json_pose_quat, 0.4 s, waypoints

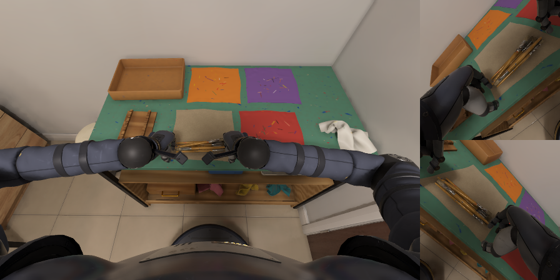R 414 -64 841, 0 0 -100, 98 18 0, 19, tips 14 23 124, 15 71 126, 6 44 74, -10 40 66, -21 39 59. L 415 138 840, 0 0 -100, -98 19 0, 18, tips 15 -24 124, 15 -70 126, 7 -44 74, -10 -40 66, -21 -39 60. Base. Head 0 58. Camera 119 0 1404, 53 0 -85, 0 -100 0
{"right": {"position": [0.414, -0.064, 0.841], "rotation": [0.000, 0.640, 0.769, 0.000], "gripper": 0.019, "thumb": [0.014, 0.023, 0.124], "index": [0.015, 0.071, 0.126], "middle": [0.006, 0.044, 0.074], "ring": [-0.010, 0.040, 0.066], "little": [-0.021, 0.039, 0.059]}, "left": {"position": [0.415, 0.138, 0.840], "rotation": [0.001, -0.637, 0.771, 0.000], "gripper": 0.018, "thumb": [0.015, -0.024, 0.124], "index": [0.015, -0.070, 0.126], "middle": [0.007, -0.044, 0.074], "ring": [-0.010, -0.040, 0.066], "little": [-0.021, -0.039, 0.060]}, "base": [0.000, 0.000, 0.000], "head": [0.001, 1.014]}

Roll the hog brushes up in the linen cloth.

{"right": {"position": [0.409, -0.059, 0.842], "rotation": [-0.001, 0.632, 0.775, -0.001], "thumb": [0.015, 0.024, 0.125], "middle": [0.006, 0.044, 0.075], "little": [-0.022, 0.039, 0.060]}, "left": {"position": [0.409, 0.131, 0.842], "rotation": [0.000, -0.628, 0.778, 0.001], "gripper": 0.017, "index": [0.015, -0.070, 0.125], "middle": [0.007, -0.044, 0.075]}, "head": [0.003, 1.013]}
